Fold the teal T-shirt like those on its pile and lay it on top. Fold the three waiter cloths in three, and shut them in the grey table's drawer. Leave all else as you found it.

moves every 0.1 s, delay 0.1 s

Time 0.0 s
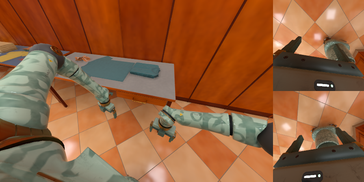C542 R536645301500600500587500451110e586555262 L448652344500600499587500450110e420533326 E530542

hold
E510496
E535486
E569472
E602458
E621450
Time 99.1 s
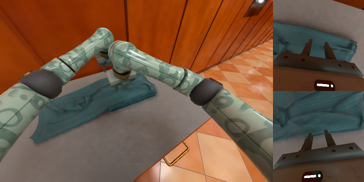C545 R480582329483594530587500549040e553553294 L455581374483594530587500549040e425546295 E500545

B470553500
B470554500
B470554500
B470554500
B470553500
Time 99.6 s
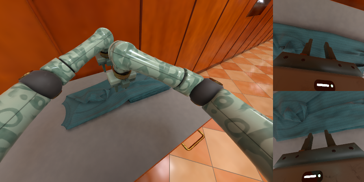C545 R480582329483594530587500549040e553553294 L455581374483594530587500549040e425546295 E500545

B471551499
B472549500
B474546500
B476544500
B478540500
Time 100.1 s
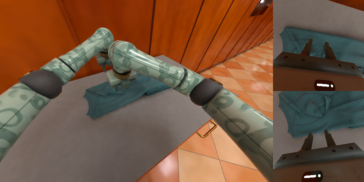C545 R480582329483594530587500549040e554553295 L455581374483594530587500549040e426546296 E500545

B479537500
B482532500
B484528500
B487523500
B490518500
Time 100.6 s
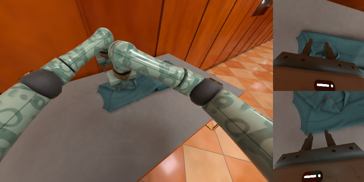C545 R480582329483594530587500549040e555553295 L455581374483594530587500549040e427546296 E500545

B493513500
B495508500
hold
hold
hold
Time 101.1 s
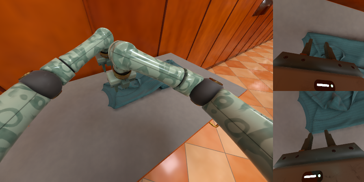C545 R480582329483594530587500549040e556553296 L455581374483594530587500549040e428546297 E500545

hold
hold
hold
hold
R494503500 L496503498499500500500
R487506500501500500496 L491508496498500499496
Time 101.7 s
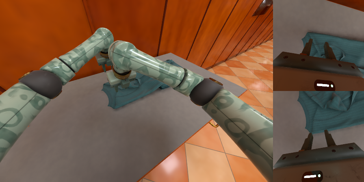C545 R480582329483594530587500549040e555553296 L455581374483594530587500549040e428546296 E500545

R481510500 L487512495498500498500
R479512501501500501500 L486515495498500498500
R479515501501500501500 L486517495497500499500
R478518501501500501497 L486519495497500499497
R479521500502500501500 L486521495497500498500
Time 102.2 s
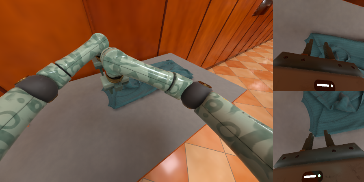C545 R470588330483593531587500549033e546557294 L448589372485596526587500549033e422551295 E500545

R481522500 L487523495
R485523500 L491524496498500499500
R489524500 L494524497
R493525499 L497523498
R497524499 L498523498
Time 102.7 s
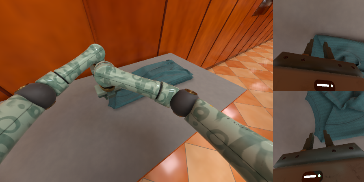C545 R462601330482593532587500549033e539563290 L443602370487597523587500549033e419557293 E500545

R498523499 L499521499
R499522499 L499520499
R499519499 L500517500
R499515499 L500514499
R500508500 L501507499
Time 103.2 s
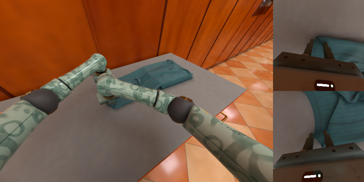C545 R461613330482593532587500549033e539568288 L442613370487597523587500549033e420562292 E500545

R500503499500500500497 L500502499500500500497
R500503500500500501496
hold
R499503499499500500503
R499503499499500500500
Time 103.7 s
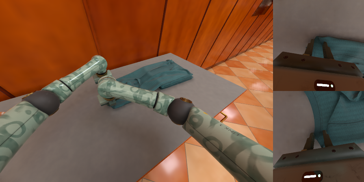C545 R461613331482592533587500549029e539568288 L442613370488597523587500549030e419562292 E500545

hold
hold
R501503500499500500494 L500502500500500501497
R502503501499500500490 L501502501500500500492
R502502501 L501502501
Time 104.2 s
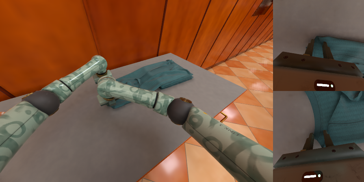C545 R461613331482593533587499549023e539568288 L443613370488596523587499549022e420562292 E500545

R502502501499500501495 L501502501499500500496
hold
R502502501500500500496 L501501500500500501496
L501502501
R503502501500500500496 L501502501500500501496
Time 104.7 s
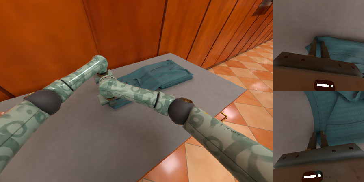C545 R461613331482593533587499550014e540568288 L443613371488596523587499549014e421562292 E500545

L502502501
R503502502499501500497 L502502501499500500497
R503502502 L502502501
R504502502500500500495 L502502501500500500495
R504502502
